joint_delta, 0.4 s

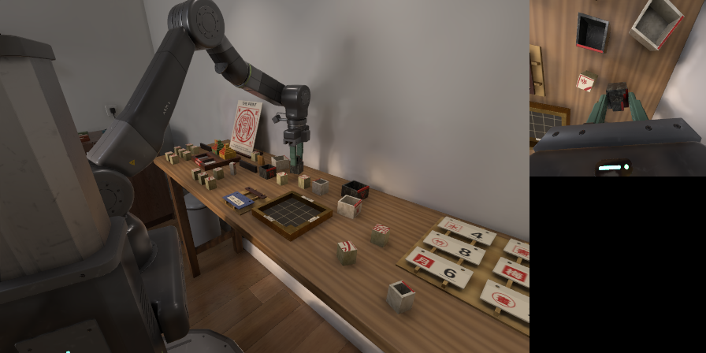R joints 63 51 63 0 66 -98, 278 -578 73, 0 1 -100, 57 -82 0, 38. Torso joints 404. Base. Camera -484 -179 396, 86 -31 -41, -36 -93 -6

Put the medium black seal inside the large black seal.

R479462500499537765462 B500500500
